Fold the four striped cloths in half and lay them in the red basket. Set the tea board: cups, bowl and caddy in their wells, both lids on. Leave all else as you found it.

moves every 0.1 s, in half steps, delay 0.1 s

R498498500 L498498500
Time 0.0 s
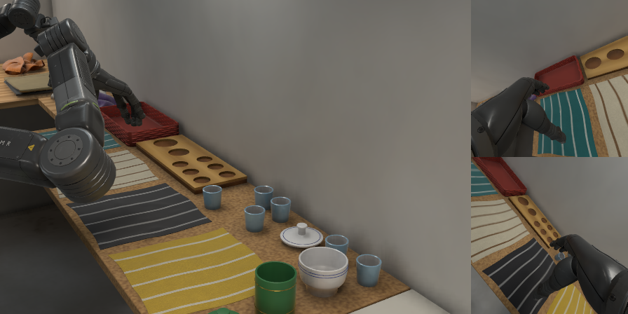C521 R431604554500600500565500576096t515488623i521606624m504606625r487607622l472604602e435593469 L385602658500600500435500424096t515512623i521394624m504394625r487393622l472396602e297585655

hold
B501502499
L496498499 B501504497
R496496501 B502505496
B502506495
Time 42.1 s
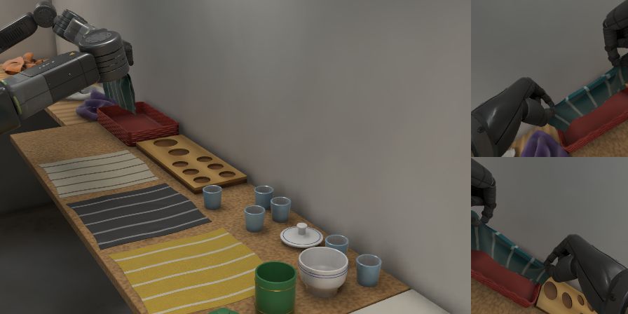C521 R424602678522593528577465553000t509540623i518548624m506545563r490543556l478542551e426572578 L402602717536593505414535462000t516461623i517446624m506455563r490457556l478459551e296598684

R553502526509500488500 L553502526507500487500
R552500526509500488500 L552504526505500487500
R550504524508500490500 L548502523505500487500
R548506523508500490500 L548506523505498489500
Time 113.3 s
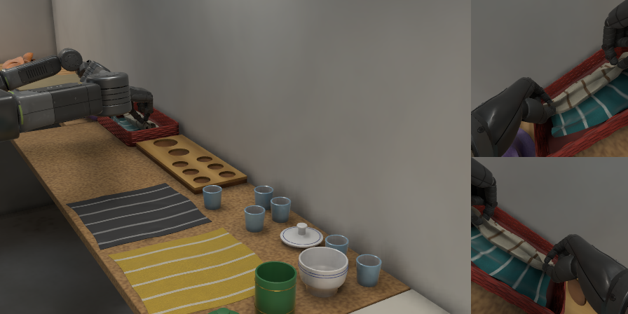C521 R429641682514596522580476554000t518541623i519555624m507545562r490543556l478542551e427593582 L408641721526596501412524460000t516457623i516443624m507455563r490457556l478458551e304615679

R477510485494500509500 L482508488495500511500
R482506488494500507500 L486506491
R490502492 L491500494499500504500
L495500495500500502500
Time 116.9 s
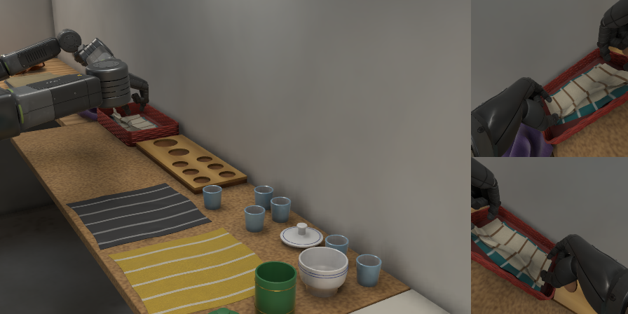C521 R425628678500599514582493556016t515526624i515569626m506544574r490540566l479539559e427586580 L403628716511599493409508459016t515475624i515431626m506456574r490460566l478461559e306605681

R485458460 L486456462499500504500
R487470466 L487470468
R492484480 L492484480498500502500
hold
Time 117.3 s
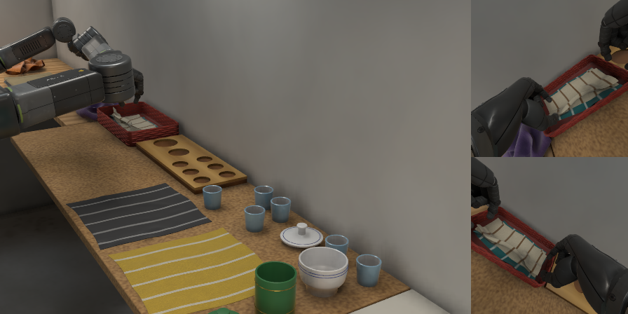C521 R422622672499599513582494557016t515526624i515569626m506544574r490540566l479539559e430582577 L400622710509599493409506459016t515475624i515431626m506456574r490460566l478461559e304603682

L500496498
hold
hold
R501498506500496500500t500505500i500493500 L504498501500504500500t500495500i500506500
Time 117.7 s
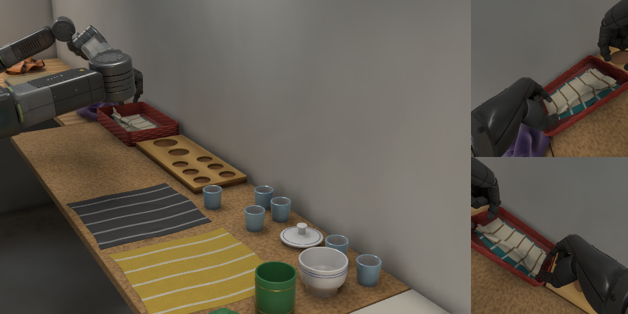C521 R422622672499599512582494557016t515526624i515569626m506544574r490540566l479539559e430582577 L401622710509599492409505459016t515475624i515431626m506456574r490460566l478461559e304603682

R502500519500492500500 L509498504500508500500
R503504533502488500500t500505500i500493499 L518500510500514498500t500495500i501506500
R505506542502484500500t500501500i500496499 L522504513498516498500t500499500
R506508544504482501500t500505499i501492498m500500499r500500499l500500499 L523508515498518498500t500493498i501508498m500500499r500500499l501500499
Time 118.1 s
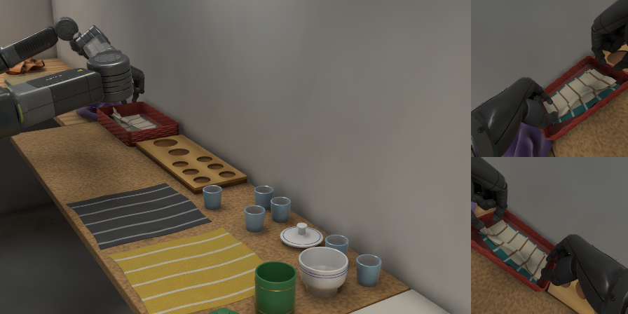C521 R423623678497599513578494562007t515531624i516561625m506544574r490540566l479539559e428583580 L403623713509599491406506467008t515470625i516438626m506456574r490460566l478461559e308603681

R505510542504484501500t500502500i500499500m500500501r500500501l501500500 L521510515498518498500t500498500i500502500m500500501r501500500l501500500
R506514538502486500500t500504499i500498499m501500500r500501500 L522512513500516498500t500496499i500504499m499500500r500499500
R506516536502486500500t499500500i500503501m500500501r500500501l500500501 L520514513500514498500t501492498i501509497m500500498r500499498l500499498
R507518532502488500500 L518516510500512498500t500501500i500498500m500500501r499500500l500500501
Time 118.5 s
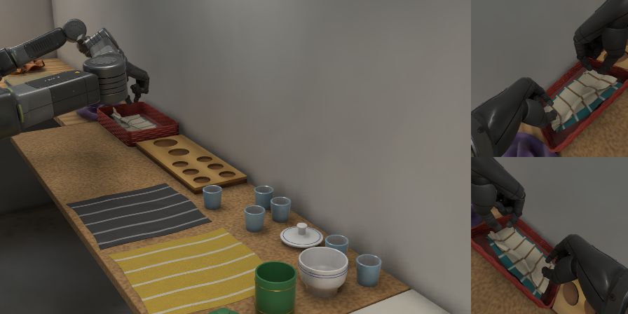C521 R424626687495599513571494570002t515534624i516558625m506544574r490540566l479539559e424586584 L408626716509599489403507477000t516464623i516445624m506456573r490459565l479461559e316602679

R508518528502490500500t500499501 L518516510500510500500m500500501r500501501l500500501
R509520525502492500500i499501500 L517518508500508500500i499493502
R510520521502492500500 L517520508500506500500
R509522516 L515522505
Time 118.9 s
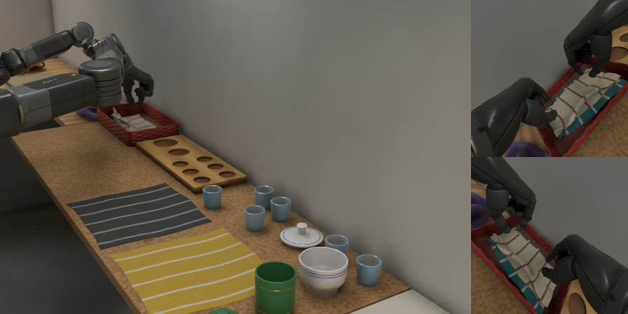C521 R426631693494599513566494575004t515533625i516560625m506544575r490540567l478539560e420589588 L412630719509599488402507484004t515467624i516440625m506456575r490460566l479461560e322600676

R509524512 L515522505500502500500
R512528509 L513526505
R513532507 L513530505
R513536505500500500500 L512536503
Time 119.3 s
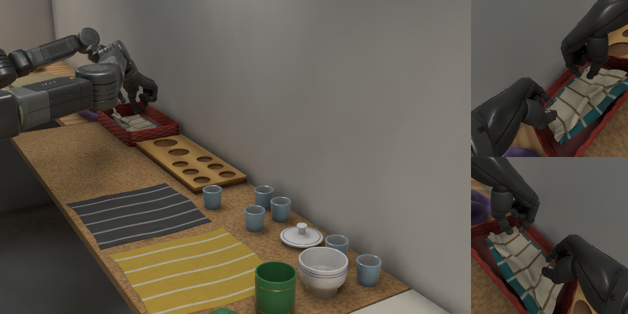C521 R428637695494599513566494575004t515533625i516560625m506544575r490540567l478539560e417592590 L414636720509599487401506484004t515467624i516440625m506456575r490460566l479461560e329599673

R510538500500500502500 L508538502502500502500
R503538497497500503500 L501540496501500504500
R493538494495500505500 L494536490501500506500
R484528490492500506500 L483526486500500510500
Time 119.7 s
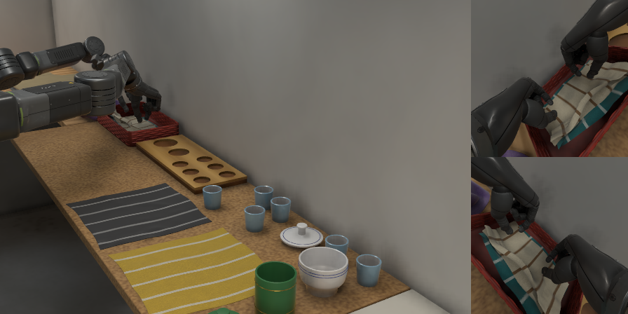C521 R429644695492599511566497575004t515533625i516560625m506544575r490540567l478539560e416596591 L415643720506599487401504484004t515467624i516440625m506456575r490460566l479461560e333599670

R477514485492500506500 L475514484499500512500
R469504481490500508500 L468504478497500514500
R466500478487500511500 L463502473496500518500
R464496478487500511500 L463496473498500518500
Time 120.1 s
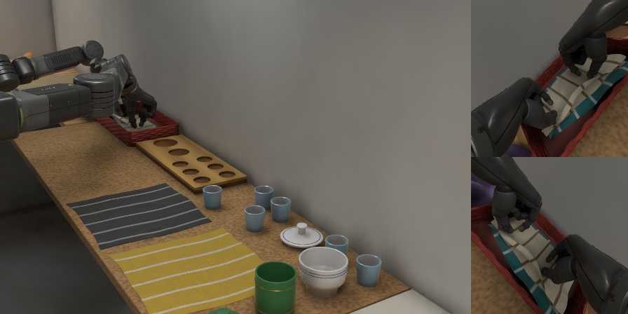C521 R423647692486599504566506575004t515533625i516560625m506544575r490540567l478539560e415596591 L409646717497599486401495484004t515467624i516440625m506456575r490460566l479461560e327603673

R466496478489500512500 L466496476498500516500e475500513
R471496481490500508500 L471496481497500514500
R481496485492500506500 L479494485498500510500
R488496491 L488496489
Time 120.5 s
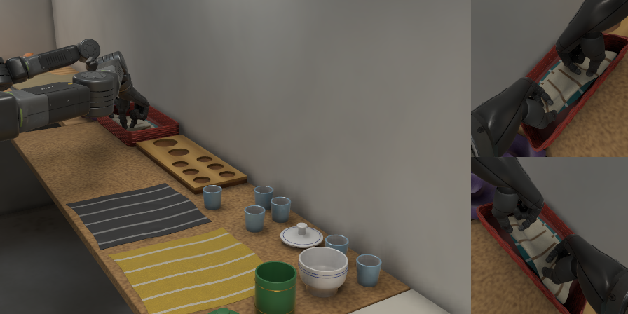C521 R417646689480598498565515574004t515533625i516560625m506544575r490540567l478539560e415595592 L404645714488598484402485485004t515467624i516440625m506456575r490460566l479461560e323604676

hold
hold
L499496496
hold
hold
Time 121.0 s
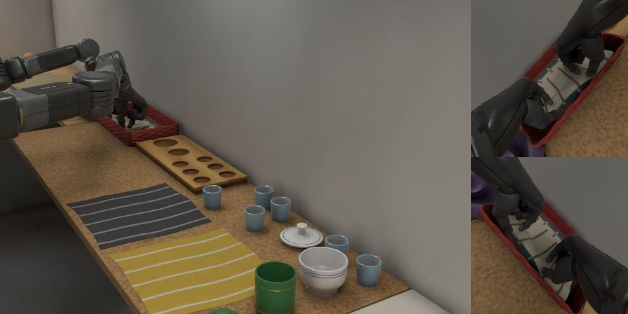C521 R417646689480598497565516574004t515533625i516560625m506544575r490540567l478539560e415595592 L403646714487598484402485485004t515467624i516440625m506456575r490460566l479461560e322604676

hold
R500486498 L500486498500500498500
R502472498502500498500 L502472498501500496500
R502456498505498497500 L502454498499500494500
R503448497507500495500e510486494 L501448496500498492500
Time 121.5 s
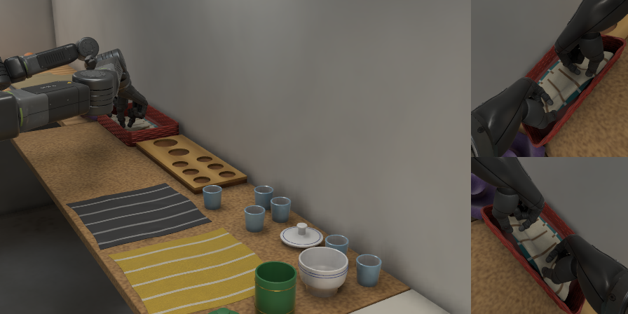C521 R417642689481598498565514575004t515533625i516560625m506544575r490540567l478539560e415593591 L403641714489598484402487485004t515467624i516440625m506456575r490460566l479461560e321603677

R504448493508502494500 L499448496502498492500
R503450488508504494500 L497450495504496493500
R502452480506506493500e519464482 L494452492503492495500
R503456470503510495500e522462476 L490456490503488495500
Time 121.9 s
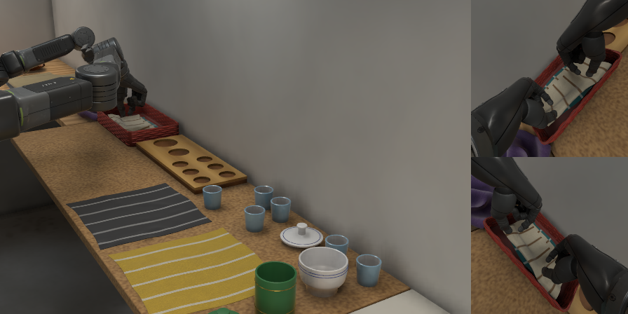C521 R418633688485599503567508574004t515533625i516560625m506544575r490540567l478539560e419589588 L403632714495599486402492482004t515467624i516440625m506456575r490460566l479461560e318601678

R503458458503514495500 L487460487503486495500
R505462450503518495500 L486464482504482493500
R507464442502522492500 L484466482506478493500
R506466438501524494500 L482468481506476493500
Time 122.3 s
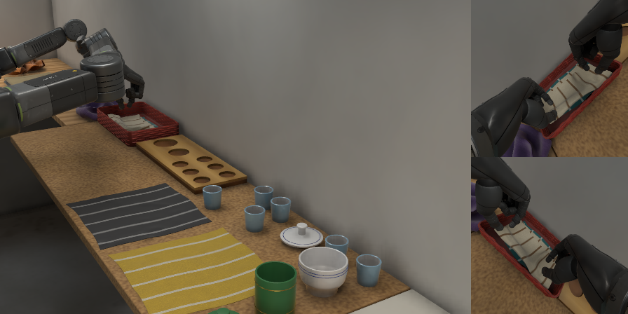C521 R419625679490599507575503566004t515533625i516560625m506544575r490540567l478539560e425583582 L401625711500599488405497470004t515467624i516440625m506456575r490460566l479461560e310601681

R503476441501522494500 L482476481503480495500
R502484453501516496500 L487484485501484496500
R502492474498508498500 L494492490
L497494495500496500500
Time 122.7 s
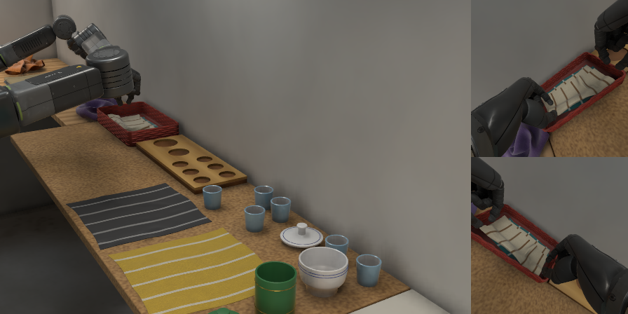C521 R420622671494599509582500557004t515533625i516560625m506544575r490540567l478539560e430579577 L398622709505599490409500459004t515467624i516440625m506456575r490460566l479461560e304602682

hold
hold
hold
R505502503
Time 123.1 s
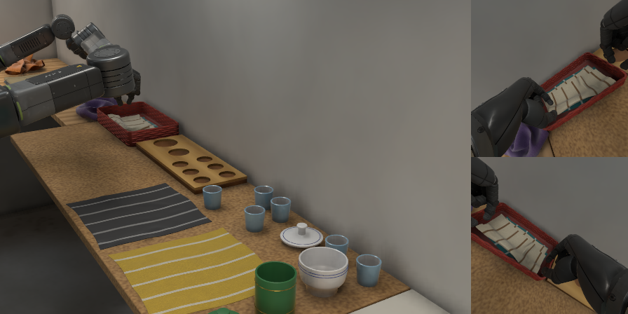C521 R420622671494599508582500557004t515533625i516560625m506544575r490540567l478539560e429579577 L398622709504599490409500459004t515467624i516440625m506456575r490460566l479461560e304602682

R513506513502500498500
R521516525
R524520532503502497500
R523526534
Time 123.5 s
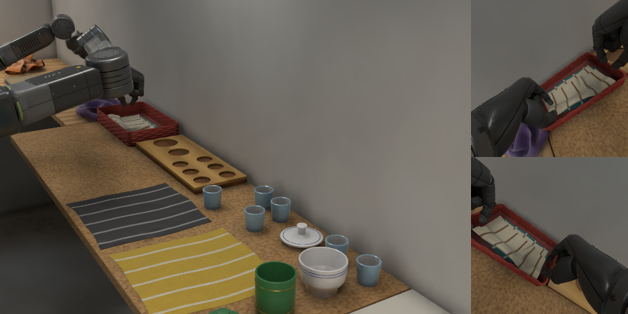C521 R424625676495599509583499556004t515533625i516560625m506544575r490540567l478539560e427581580 L398622709504599490409500459004t515467624i516440625m506456575r490460566l479461560e304602682

R521528533503500497500
R520530531
R516530528
R513532525
